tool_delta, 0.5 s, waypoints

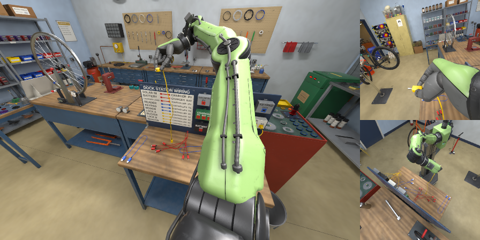R -87 114 540, -31 72 -62, -89 1 46, 1, tips 14 36 124, 16 59 125, 7 45 63, -10 44 56. Base. Head -60 36. Camera 713, 0 58 81, 100 0 0

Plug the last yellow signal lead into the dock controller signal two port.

R550487552525497481499t506530486i506471486m500500500r500500500 B500500500
